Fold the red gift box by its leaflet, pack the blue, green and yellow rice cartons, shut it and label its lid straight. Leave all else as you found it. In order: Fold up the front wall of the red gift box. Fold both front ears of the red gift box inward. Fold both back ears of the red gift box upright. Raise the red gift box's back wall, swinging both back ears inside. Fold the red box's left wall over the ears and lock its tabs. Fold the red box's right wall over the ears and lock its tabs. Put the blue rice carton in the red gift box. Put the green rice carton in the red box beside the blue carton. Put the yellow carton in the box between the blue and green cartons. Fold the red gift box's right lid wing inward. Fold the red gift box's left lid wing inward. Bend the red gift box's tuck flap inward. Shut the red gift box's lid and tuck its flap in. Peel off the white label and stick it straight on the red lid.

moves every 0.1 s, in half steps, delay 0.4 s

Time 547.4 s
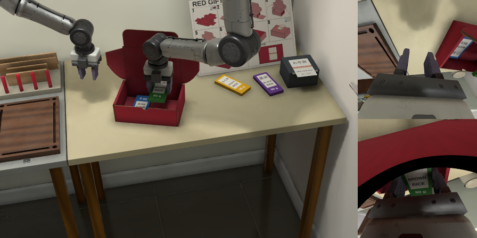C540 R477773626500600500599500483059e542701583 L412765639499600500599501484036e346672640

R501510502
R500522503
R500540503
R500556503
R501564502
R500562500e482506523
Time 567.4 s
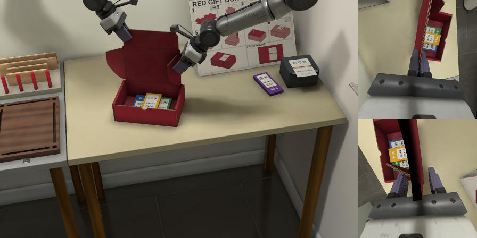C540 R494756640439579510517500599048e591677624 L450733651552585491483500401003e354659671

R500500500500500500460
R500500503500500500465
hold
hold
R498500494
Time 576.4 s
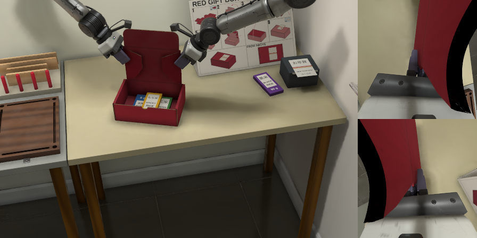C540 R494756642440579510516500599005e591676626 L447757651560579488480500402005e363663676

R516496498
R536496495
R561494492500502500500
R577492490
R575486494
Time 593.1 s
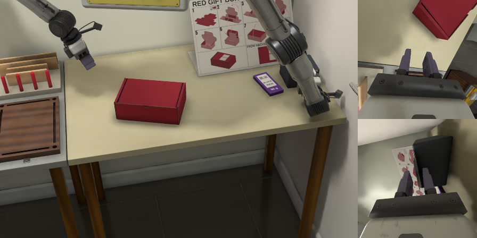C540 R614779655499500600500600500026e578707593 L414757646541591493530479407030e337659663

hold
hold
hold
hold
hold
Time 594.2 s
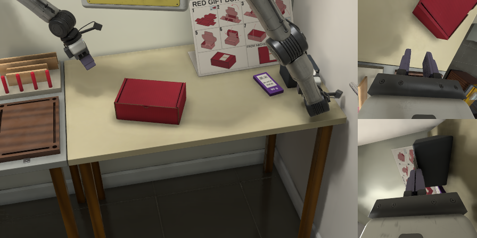C540 R614779655499500600500600500000e579707593 L414757646541591493530479407030e337659663

hold
Re512492506 L503500500500498500493
R500490487 L516500501500492503500
R500472473 L538500501498482507500e511534494
R497452452 L566500501494470512500e528558501
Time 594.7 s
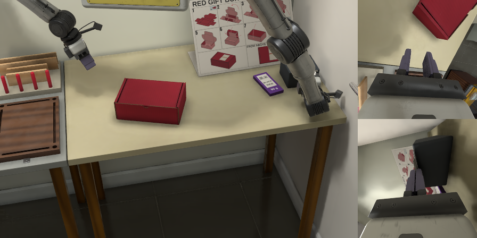C540 R614779655499500600500600500000e581705594 L414757646541591493530479407030e337659663

R491438447 L587502500492460516500e551576515
R458448457500502500500 L601500505494454519500e572586526
R416470468502504499500 L602500506494452519500e587588527
R381492471503506500500 L598498504493452520500e596586526
R371500474501508502500 L595500504493452520500e603582521
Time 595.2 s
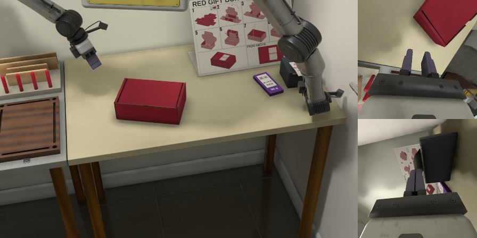C540 R613772648499501600500600499000e591694579 L423757646536593496546479414023e343670664

R370500477500508500500 L600500503493454520500e611576515
R369500475500508500500 L601500502493454520500e616570508
R368502476500508500500 L600498503493452520500e618562502
R368502473500508500500 L597500503494452519500e616556496
R369500475500508500500 L583500501495460516500
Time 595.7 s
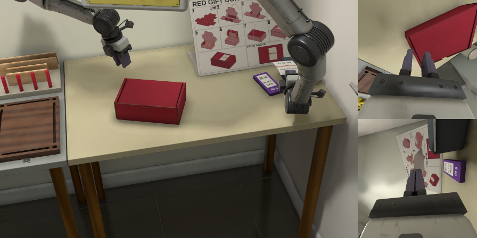C540 R591767641504500600500600500000e589690565 L447757647521598502578485439023e363687669

R369500475500508500500 L563498501496472511500
R368502476500508500500 L533498501498484507500
R368502476502508499500 L511500502
R369502475501508502500
R369502475501508502500
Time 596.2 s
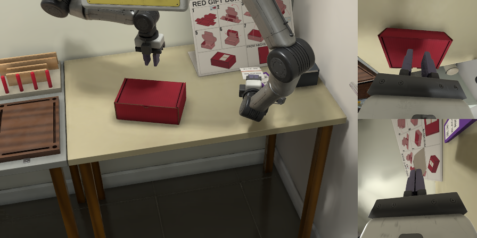C540 R554766634513501599500600499000e568697551 L474757647501600501598499478023e396704668

R369502475500508500500 L500500500
R369500475500508500500
R369500475500508500500
R370502477500508500500
R369502478500508500500
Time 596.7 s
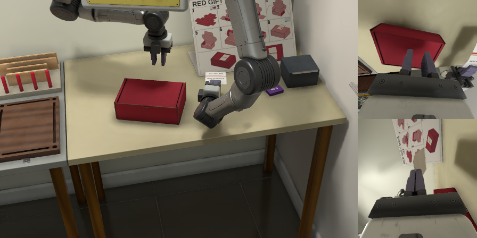C540 R524767629520500598500600500000e548702547 L476757647499600500599501483023e398705668

R369500478500508500500
R388500481500506500500
R416500485500506500500
R454500492
hold
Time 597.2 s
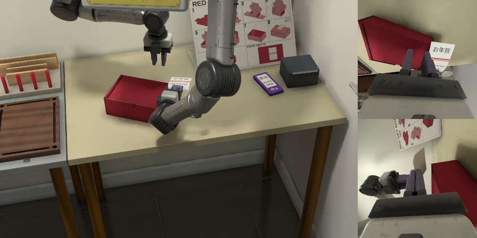C540 R486767622528500596501600500000e515705549 L477757647500600500598500483023e398705668

hold
R503502500
hold
R500500500
R502482496
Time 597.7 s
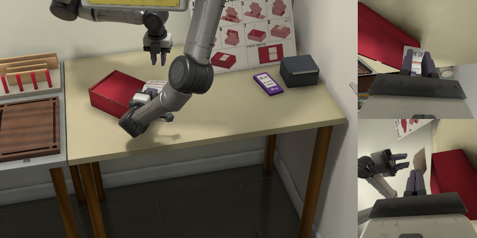C540 R471767619531500595501600500000e505705553 L476757647500600500598500483023e398705668

R503460490
R503462490
hold
hold
R500500500
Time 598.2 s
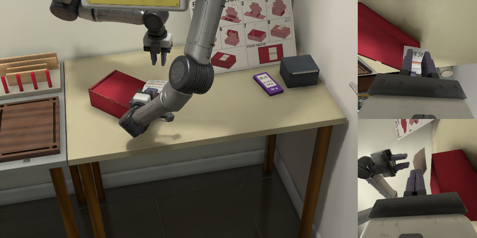C540 R471766619531500595501600500000e506704552 L476757647500600500598500483023e398705668

hold
hold
B499502499
B497510496
B492524491
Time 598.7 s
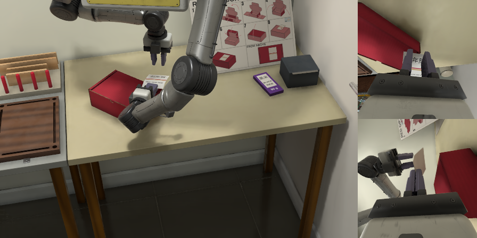C540 R472761618531500595501600500000e507702548 L476757647500600500598500483023e398705668

B487538486
B483549482
R494500499 B480556479
B478558477
B478557478
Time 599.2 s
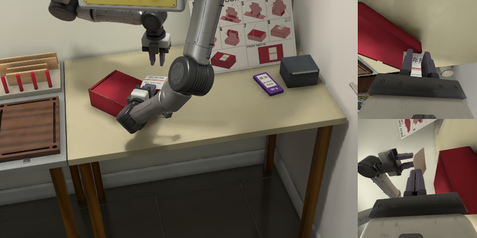C540 R469761617532500595501600500000e503702546 L474757647500600500598500482023e394705668

B479551480
B481542484
B486530488
B493516493
hold
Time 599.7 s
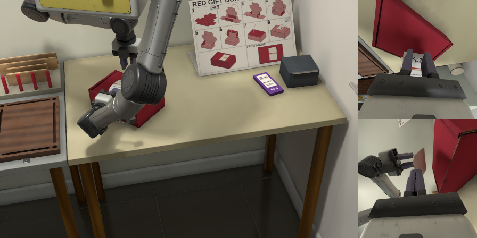C540 R439761611539500592501600500000e469702538 L447757640499600500597501474023e370705667

R507500502500500500500
hold
hold
hold
hold
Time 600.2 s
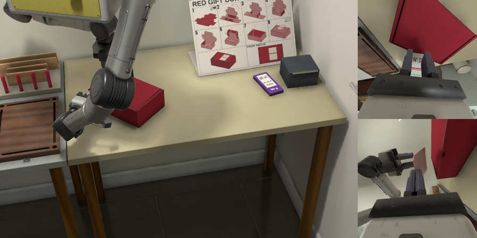C540 R426761608542500591501600500000e453702534 L434757637500600500596500471023e359705667

R511504512500506500500 L512500506500504500500
R522508523500514500500 L526500511500510500500
R539512539500522500500e498520531 L544498519500516500500
R549516546500526500500e504526542 L555498524500520500500
R554518552500530500500e505532551 L560498527500522500500
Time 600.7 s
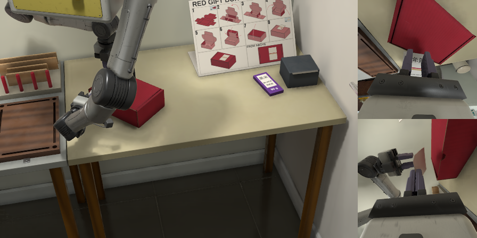C540 R426761608542500591500600500000e453702534 L435757637500600500596500471023e359705667

R551518552500530500500e501528552 L560500527500524500500
R541514542501526502500e505524546 L560500527499524498500
R530510530500518500500e507518537 L559498526499522498500
R516506515500510500500e507512520 L547498520500518500500
Re503504508 L535500514502514499500
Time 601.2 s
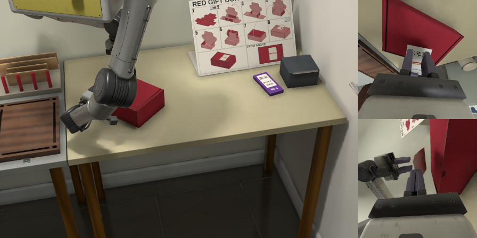C540 R437765619561500579500600500000e453708545 L447757642499600500590501456023e373702671

L518500507
hold
hold
hold
hold
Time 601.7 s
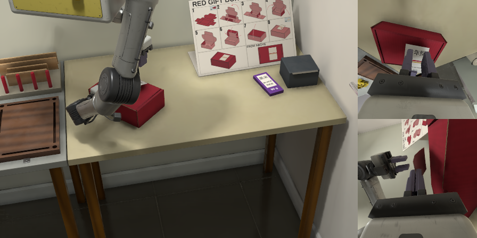C540 R443767625570500572500600500000e454711550 L459757647500600500581500442023e382700673

hold
L500502500
R503500500 L502502499
hold
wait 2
R500516500492500506500 L494512492497500502500
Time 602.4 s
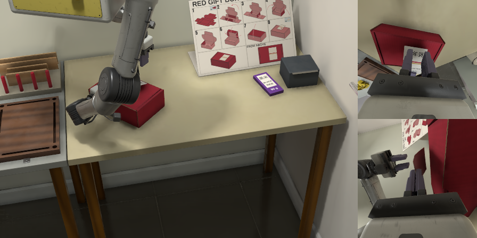C540 R443767625570500572500600500000e454711550 L460757648500600500581500441023e383699673

R500532500484500512500 L487526482495500504500
R499538498481500514500 L479542471494500505500
R497536500481500514500 L473552463492500506500
R500524500 L473560460490500507500
R500510500495500504500 L474558462490500507500
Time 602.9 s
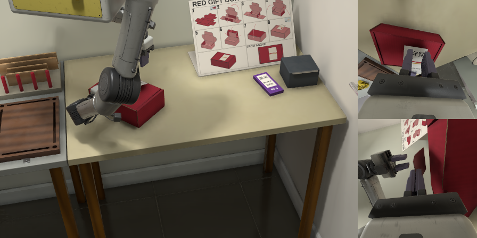C540 R443768625570502572499600499000e454711550 L459758647500600500581500441023e383700672

L485544476
L493530490e501506492
L499526498e505502496
L500524500
L500514500
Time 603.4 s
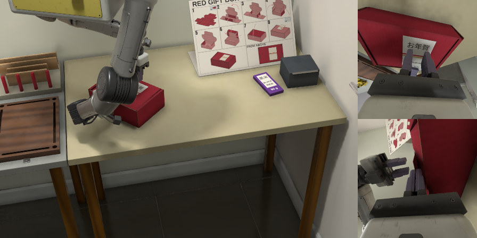C540 R443775624569517570490599486000e453710550 L453772638494599492581500441023e380706664

L500506500
L500504500
hold
R500498500500500500514
hold
